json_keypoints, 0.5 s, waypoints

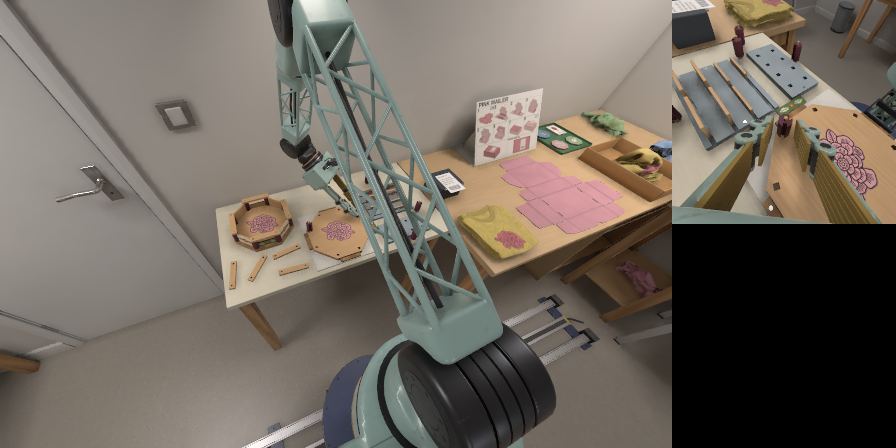R 667 -135 61, -50 -50 -71, -71 70 0, 36. Camera 53 183 806, 59 -23 -78, -36 -93 0
{"arm": {"points": [727.0, -74.4, 145.6, 687.1, -154.5, 60.9, 647.0, -114.9, 61.0]}}

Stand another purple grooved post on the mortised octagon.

{"arm": {"points": [756.2, -164.1, 229.1, 728.1, -219.3, 121.7, 698.3, -164.6, 119.4]}}
